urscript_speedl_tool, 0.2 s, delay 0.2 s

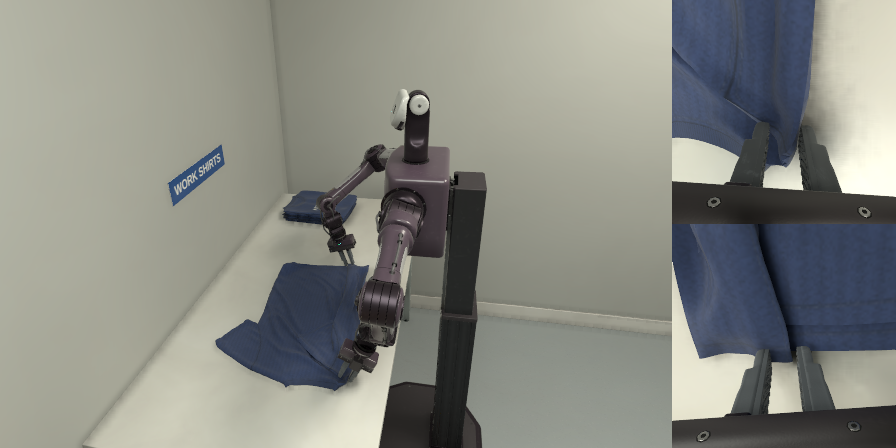R 13 1087 1701, 30 95 -7, -93 31 22, 20. L -11 1087 1056, -40 91 9, 89 41 -21, 24. Base. Camera 1909, -2 47 88, 100 4 0

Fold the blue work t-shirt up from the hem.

speedl(in_tool([-0.011, 0.014, -0.055, -0.21, 0.01, 0.00]), a=5) # right
rq_move(208) # right
speedl(in_tool([-0.008, 0.025, -0.040, -0.06, 0.00, 0.01]), a=5) # left
rq_move(200) # left
set_base([0.000, 0.000, 0.00])
